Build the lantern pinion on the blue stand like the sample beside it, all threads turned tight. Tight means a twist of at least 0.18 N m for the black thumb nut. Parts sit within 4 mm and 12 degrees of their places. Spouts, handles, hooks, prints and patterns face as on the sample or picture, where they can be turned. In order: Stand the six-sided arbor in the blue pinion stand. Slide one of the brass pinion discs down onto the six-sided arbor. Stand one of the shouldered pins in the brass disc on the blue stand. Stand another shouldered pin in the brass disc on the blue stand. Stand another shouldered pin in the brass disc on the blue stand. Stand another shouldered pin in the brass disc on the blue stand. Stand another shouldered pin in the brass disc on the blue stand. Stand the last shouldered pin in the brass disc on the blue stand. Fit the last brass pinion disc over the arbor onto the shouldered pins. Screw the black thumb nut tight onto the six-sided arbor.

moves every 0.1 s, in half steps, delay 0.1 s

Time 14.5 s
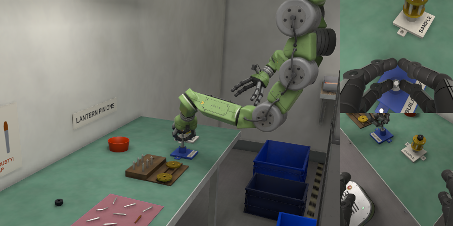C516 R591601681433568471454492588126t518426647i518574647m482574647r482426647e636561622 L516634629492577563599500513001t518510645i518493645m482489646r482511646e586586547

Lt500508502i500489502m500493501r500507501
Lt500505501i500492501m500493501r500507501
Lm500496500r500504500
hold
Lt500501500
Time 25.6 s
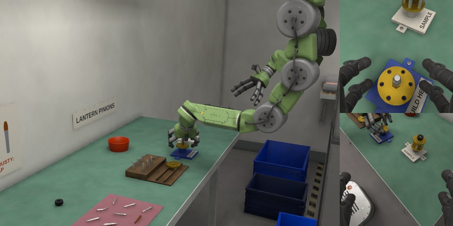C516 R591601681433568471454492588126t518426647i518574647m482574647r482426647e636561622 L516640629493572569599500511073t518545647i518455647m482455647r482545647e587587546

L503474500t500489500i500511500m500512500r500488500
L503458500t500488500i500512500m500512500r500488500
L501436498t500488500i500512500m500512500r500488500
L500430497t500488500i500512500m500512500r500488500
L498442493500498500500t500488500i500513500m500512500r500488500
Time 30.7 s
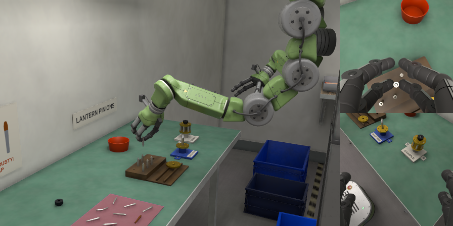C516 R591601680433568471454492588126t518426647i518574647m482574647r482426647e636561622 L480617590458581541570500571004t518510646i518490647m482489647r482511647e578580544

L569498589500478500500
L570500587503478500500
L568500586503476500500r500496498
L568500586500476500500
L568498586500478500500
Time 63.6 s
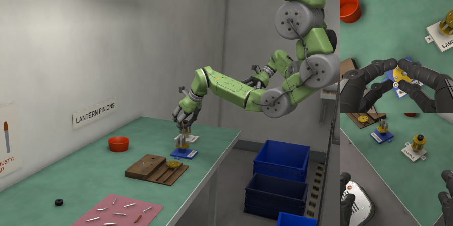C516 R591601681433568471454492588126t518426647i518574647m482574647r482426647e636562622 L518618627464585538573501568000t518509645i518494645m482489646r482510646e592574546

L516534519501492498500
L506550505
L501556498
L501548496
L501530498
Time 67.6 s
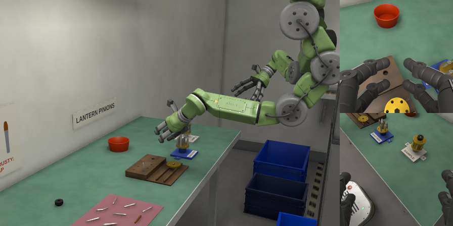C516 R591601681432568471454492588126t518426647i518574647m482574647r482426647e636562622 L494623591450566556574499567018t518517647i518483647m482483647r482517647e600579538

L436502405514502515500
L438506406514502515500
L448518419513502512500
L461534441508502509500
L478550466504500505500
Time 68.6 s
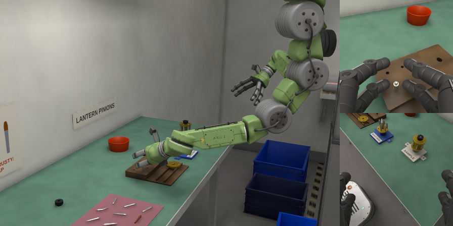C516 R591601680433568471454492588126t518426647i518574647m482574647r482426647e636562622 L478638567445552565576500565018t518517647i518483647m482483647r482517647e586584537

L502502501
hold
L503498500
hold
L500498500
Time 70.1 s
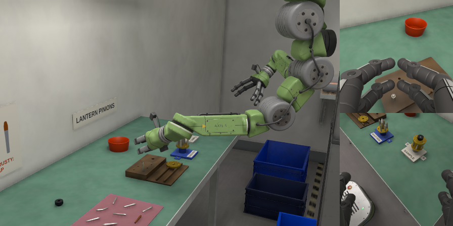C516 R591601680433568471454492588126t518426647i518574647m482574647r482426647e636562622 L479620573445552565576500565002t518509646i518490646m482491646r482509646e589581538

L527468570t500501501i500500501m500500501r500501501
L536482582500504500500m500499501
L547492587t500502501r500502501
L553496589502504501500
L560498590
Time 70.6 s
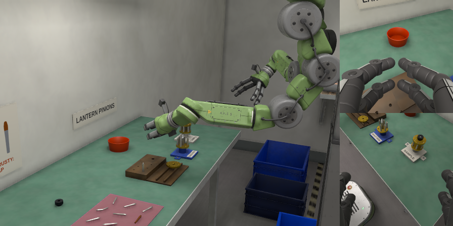C516 R591601681433568471454492588126t518426647i518574647m482574647r482426647e636562622 L488617593446552566577500563004t518510647i518490647m482490646r482510647e598580539

L565498586502504501500
L572498581
L575500576500504500500
L577500570
L578500563
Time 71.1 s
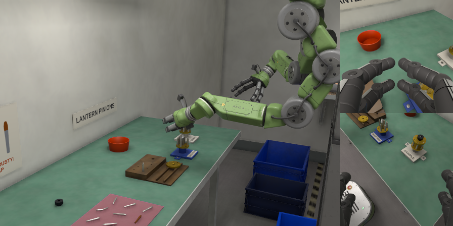C516 R591601681433568471454492588126t518426647i518574647m482574647r482426647e636562622 L509617616447552567579500562004t518510646i518490647m482490646r482510647e606579534

L572504551502504501500
L558508536
L539516522
L520530510
L508544503
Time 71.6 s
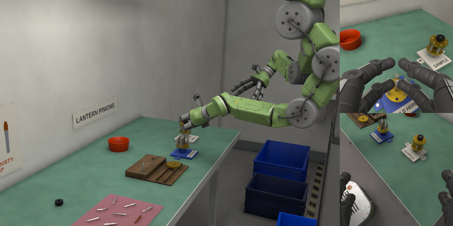C516 R591601680432568471454492588126t518426647i518574647m482574647r482426647e636562622 L520622623448551568580500560004t518510646i518490647m482490646r482510647e609578529

L503550500
L501546498
L500532497
L501518498
hold
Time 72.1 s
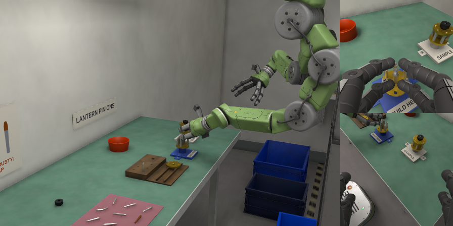C516 R591601681433568471454492588126t518426647i518574647m482574647r482426647e636562622 L520630623448551568580500560004t518510646i518490647m482490646r482510647e608580530

L501502498
hold
hold
L500480500
L498462499
L492460491
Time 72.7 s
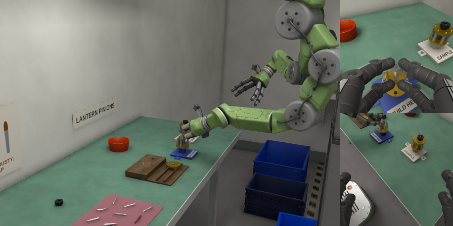C516 R591601681432568471454492588126t518426647i518574647m482574647r482426647e636562622 L519627623448552568580500560004t518510646i518490647m482490646r482510647e608579530

L480468483t500503500i500497500m500497500r500503500
L464482465t500508500i500492500m500492500r500508500
L445490449500498500500t500507500i500493500
L435496434
L431500426500496500500
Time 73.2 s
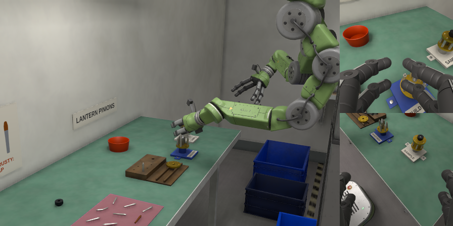C516 R591601681432568471454492588126t518426647i518574647m482574647r482426647e636562622 L507622611448551568579500561018t518517646i518483647m482483646r482517647e608580533

L431500419500496500500
L432498417500496500500
L435500414
L437500413498496499500
L441500411
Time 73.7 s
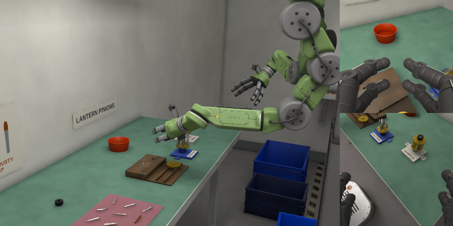C516 R591601681432568471454492588126t518426647i518574647m482574647r482426647e636562622 L491623591446551567578499563018t518517646i518483647m482482647r482517647e600582538

L446502412499496502500
L451508416499496502500
L459516425
L470530443
L483542460498496499500
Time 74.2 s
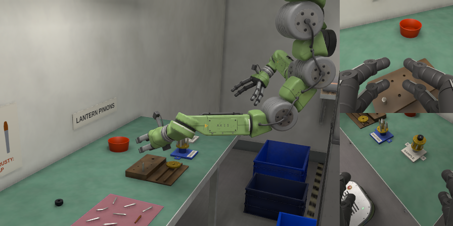C516 R591601680433568471454492588126t518426647i518574647m482574647r482426647e636562622 L479626570445551566577500564018t518517646i518483647m482482647r482517647e589582538

L491550478
L499550492
L501542498500500500500
L503528500
hold
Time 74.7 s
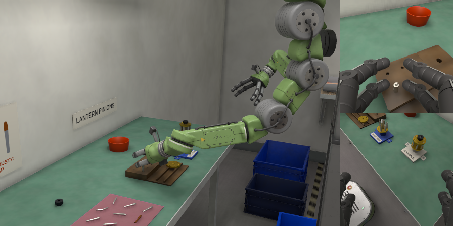C516 R591601680433568471454492588126t518426647i518574647m482574647r482426647e636562622 L477638568445552565576500565018t518517646i518483647m482482647r482517647e586584537

L503502500
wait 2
L502498501
L503500502t500497500i500503500m500503500r500497500
Lt500495500i500506500m500505500r500495500
hold
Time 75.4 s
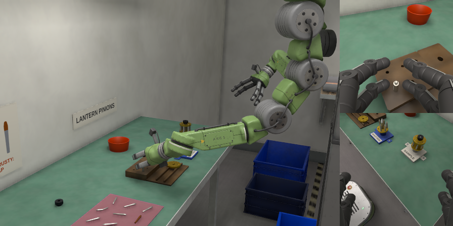C516 R591601680433568471454492588126t518426647i518574647m482574647r482426647e636562622 L478639568445552565576500565016t518516646i518484647m482483647r482516647e586584537

Lt500495500i500505500m500505500r500495500
Lt500499500i500503499m500503499r500497499
Lt500497499i500506498m500505498r500495498
L501496498t500499500i500502500m500501500r500499500
L501486498t500497499i500505499m500504499r500495499
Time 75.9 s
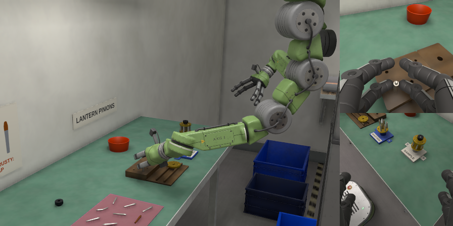C516 R591601680433568471454492588126t518426647i518574647m482574647r482426647e636562622 L478638568445552565576500565002t518510646i518492646m482489646r482511646e586584537

L500472500i500503499m500504499
L502450501t500497499m500505498
L503434502t500501501i500497501m500501500r500499500
L504428511
L506432525
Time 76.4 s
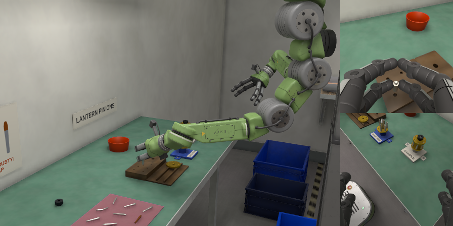C516 R591601680433568471454492588126t518426647i518574647m482574647r482426647e636562622 L478627568444552565576500565000t518509646i518493646m482489646r482510647e589582537

L514446548m500502500r500499500
L524462565500502500500i500499500m500503500
L533480580502504501500
L543490587502504501500
L550496590r500498499
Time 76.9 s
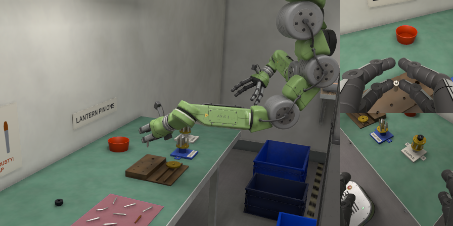C516 R591601680433568471454492588126t518426647i518574647m482574647r482426647e636562622 L484617586445552566577500564003t518510647i518490646m482489647r482511647e595581539

L557498587500504500500m500503499
L564498585r500497499
L568498583502504501500
L574498578
L578500573500504500500r500497499
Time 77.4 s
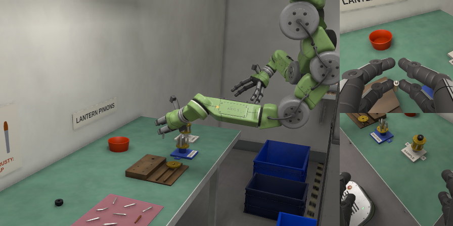C516 R591601681433568471454492588126t518426647i518574647m482574647r482426647e636562622 L499617607447552567578500562003t518510647i518490646m482490647r482511647e605579536

L578500566r500496499
L573502557
L562506541503504500500m500503498
L547512527
L528526513m500504498r500496498
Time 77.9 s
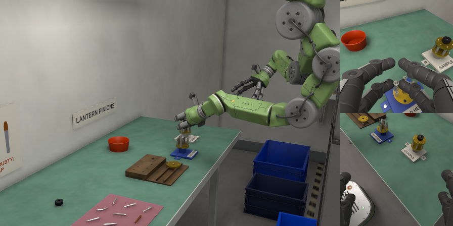C516 R591601681432568471454492588126t518426647i518574647m482574647r482426647e636562622 L518618622448552568580500560003t518510647i518490646m482489647r482511647e609578530

L514538505
L504546501
L501548498
L501540498
L501526498
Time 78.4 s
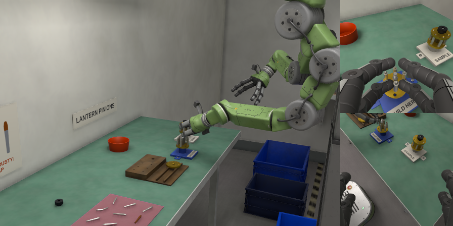C516 R591601681432568471454492588126t518426647i518574647m482574647r482426647e636562622 L520628623449552569580500560003t518510647i518490646m482490647r482510647e608580530

L500510500r500496498
L501504498
hold
hold
Lm500505499r500495499
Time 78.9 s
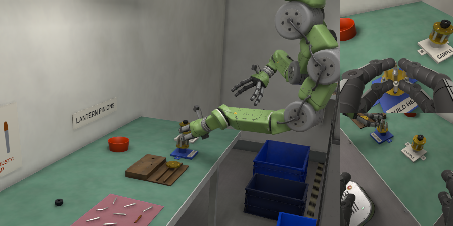C516 R591601681432568471454492588126t518426647i518574647m482574647r482426647e636562622 L520631623449552569580500560003t518510647i518490646m482490647r482510646e608580530

L501500498
L500504497
L500506497m500505498
L500508497
L501510498r500495498
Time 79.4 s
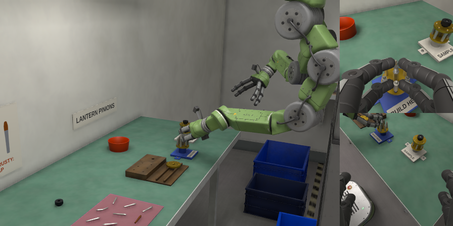C516 R591601681432568471454492588126t518426647i518574647m482574647r482426647e636562622 L519632623449552569580500560003t518510647i518490646m482490647r482510647e608581531

L500510500
hold
hold
L501500498
hold
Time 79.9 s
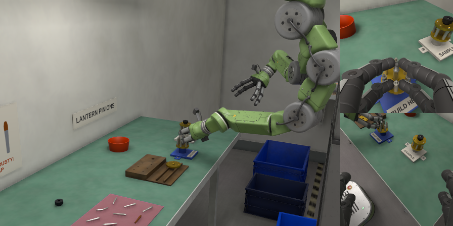C516 R591601681432568471454492588126t518426647i518574647m482574647r482426647e636562622 L519633623449552569580500560003t518510647i518490646m482490647r482510647e608581531

Lr500494497
Lm500505497
Lt500505500i500494500m500499498r500500498
Lm500498498r500502498
Li500495500m500498498r500502498
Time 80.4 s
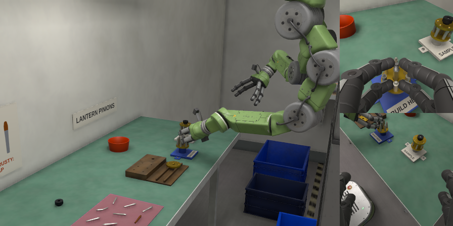C516 R591601681432568471454492588126t518426647i518574647m482574647r482426647e636562622 L519634623449552569580500560010t518513647i518487646m482488646r482511646e608581531

Lt500502500m500498499r500503499
L501496498m500497501r500503501
L501492498r500503502
L501482498m500498502
L500470500
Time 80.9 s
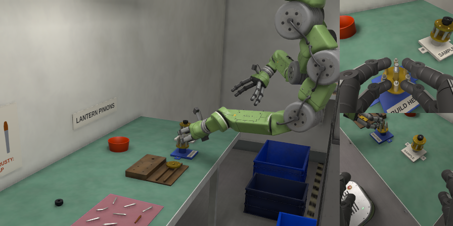C516 R591601681432568471454492588126t518426647i518574647m482574647r482426647e636562622 L519632623449552569580500560014t518515647i518485646m482485646r482515646e608581530

L500460500t500506500i500494500m500494501r500506501
L500454497t500512500i500488500m500488500r500512500
L492460491496506499500t500516500i500484500m500483500r500517500
L483478482492512497500t500518500i500482500m500481500r500519500
L473492472491516496500t500516500i500483500m500482500r500518500
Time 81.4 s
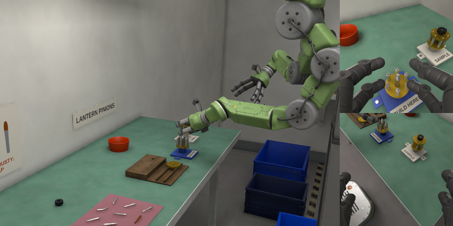C516 R591601680432568471454492588126t518426647i518574647m482574647r482426647e636562622 L517623620453555569583501556050t518534647i518468647m482467647r482533647e608579531

L469500462488520496500t500511500i500488500m500488500r500512500
L469500454486524495500
L471498451485526494500
L474496448485524494500
L476498445485524494500i500499500
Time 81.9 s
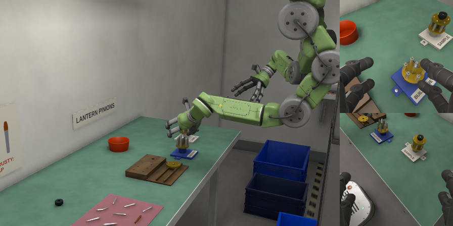C516 R591601681432568471454492588126t518426647i518574647m482574647r482426647e636562622 L510623608471565570593502536067t518542647i518459647m482458647r482542647e602579538

L480506443485524494500
L481516441485524494500
L486532442485524494500
L490546443486524495500
L496558452488520496500
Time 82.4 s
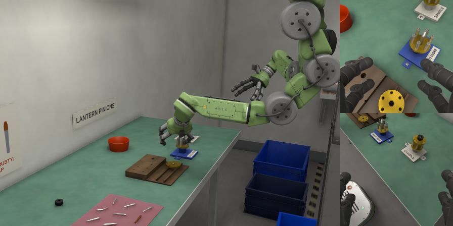C516 R591601681432568471454492588126t518426647i518574647m482574647r482426647e636562622 L507629594488574567599501517068t518542647i518458647m482458647r482542647e590578540

L499560464491512496500
L501550478494506498500
L502534491
L504520498
hold
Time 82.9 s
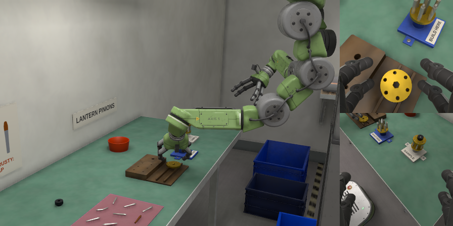C516 R591601680433568471454492588126t518426647i518574647m482574647r482426647e636562622 L507641589493577564599500511068t518542647i518458647m482458647r482542647e586580540

hold
hold
L500508500
L500518500
L500524500
L503524500
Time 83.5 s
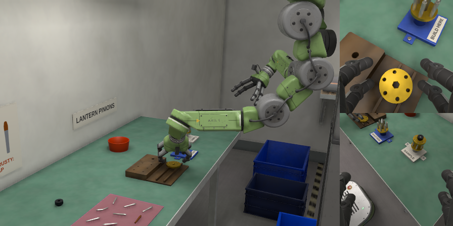C516 R591601680433568471454492588126t518426647i518574647m482574647r482426647e636562622 L506644590493577564599500511068t518542647i518458647m482458647r482542647e586580540

L501514498
hold
hold
Lt500497500i500503500m500503500r500497500
Lt500492500i500505500m500508500r500495500
Lt500495500m500505500
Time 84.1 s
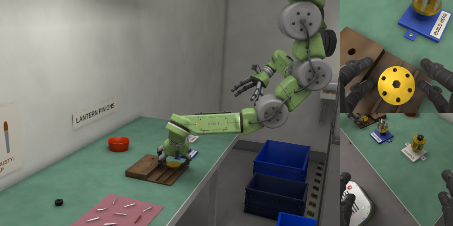C516 R591601680433568471454492588126t518426647i518574647m482574647r482426647e636562622 L506646589493577564599500511065t518541647i518459647m482459647r482541647e585581540

Lt500495500i500505500m500505500r500495500
Lt500496500i500505500m500505500r500495500
Li500505500r500495500
Lt500498499m500504499
Lt500495498i500507498m500509498r500491498
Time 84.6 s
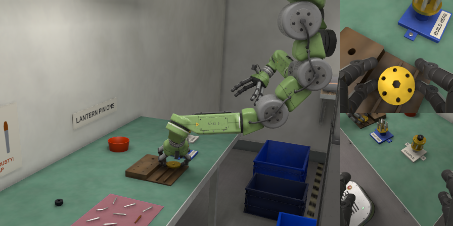C516 R591601680433568471454492588126t518426647i518574647m482574647r482426647e636562622 L506646589493577564599500511050t518533647i518466647m482465647r482536647e585581540

L502498501t500491498i500513497m500515497r500485497
L502488501t500491498i500514497m500517496r500482496
L502474501t500503501i500496501m500502500r500497500
L504450508500498500500m500502500r500497500
L506432519500494500500t500507502m500503500r500496500
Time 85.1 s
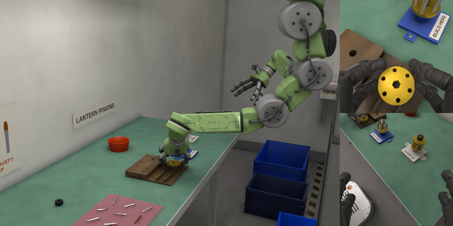C516 R591601680433568471454492588126t518426647i518574647m482574647r482426647e636562622 L506643590493577564599500511036t518527645i518475645m482466647r482535647e586580540

L513426540500488500500r500495500
L517428560500482500500m500505500r500494500
L521440576500478500500
L523452587502474501500m500506499r500494499
L525472594502470501500m500507499r500493499
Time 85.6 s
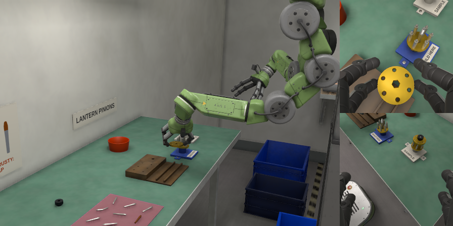C516 R591601681433568471454492588126t518426647i518574647m482574647r482426647e636562622 L510626604484577561597500526048t518532647i518468646m482465647r482534647e594577541

L527486595502470501500m500508499
L524494588502474501500r500492499
L519500574502478501500m500509498r500492498e493506512
L513508550500484500500e492508511
L508516526501490498500m500510498r500491498
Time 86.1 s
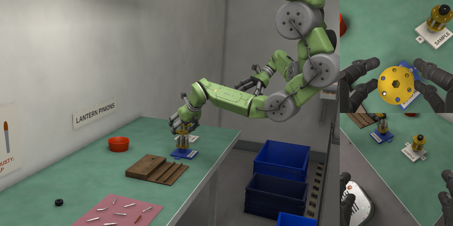C516 R591601681433568471454492588126t518426647i518574647m482574647r482426647e636562622 L515624627468577556587501549048t518532647i518468646m482466647r482535647e594577543

L506512509
Lm500510498r500490498
Lr500489498
Lm500511498
Lr500488498
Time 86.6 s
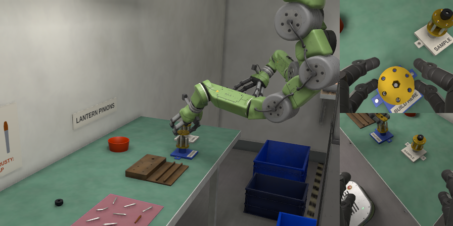C516 R591601681433568471454492588126t518426647i518574647m482574647r482426647e636562622 L515626629468577556586500550048t518532647i518468646m482466647r482534647e594578543

hold
L501502498m500512498
L501506496r500487498
L501510496m500513498r500487497
L501510498r500486497
L501512498
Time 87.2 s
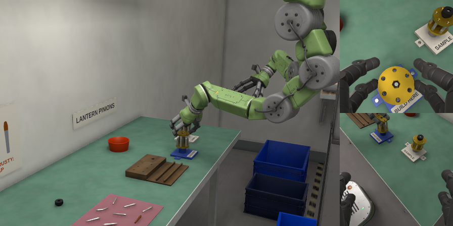C516 R591601681433568471454492588126t518426647i518574647m482574647r482426647e636562622 L515628628468577555586500550048t518532647i518468646m482466647r482534647e594578543

L501512498m500514497r500486497
L501514498m500515497
L501512498r500485497
L503510500
L501506498m500516497r500484497
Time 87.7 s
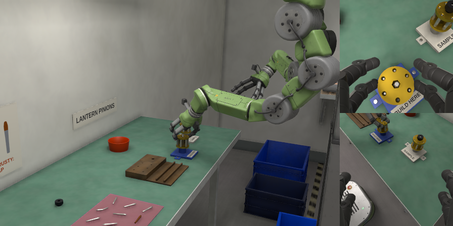C516 R591601681433568471454492588126t518426647i518574647m482574647r482426647e636562622 L515631629468577556586500550048t518532647i518468646m482466647r482534647e593579543

L501504498
hold
Lm500517496r500483496
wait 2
Lm500518496r500482496
Lt500506500i500494500m500511497r500488497
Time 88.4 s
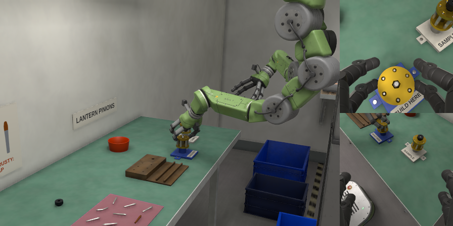C516 R591601681432568471454492588126t518426647i518574647m482574647r482426647e636562622 L515632629468577555586500550049t518533647i518467646m482466647r482534647e593579543

Lt500512500i500488501m500504499r500495499
Lt500512500i500488501m500501499r500499499
L501500498t500508500i500491500m500499499r500501499
Lm500498500r500502500
Lm500496500r500503500
Lm500495500r500505500
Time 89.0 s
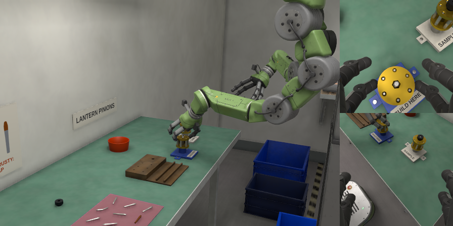C516 R591601681433568471454492588126t518426647i518574647m482574647r482426647e636562622 L515632629468577555586500550073t518545647i518455647m482464646r482536646e593579543

Lm500493500r500507500
Lm500493501r500507501
hold
L501496498
L501492498m500499500r500501500
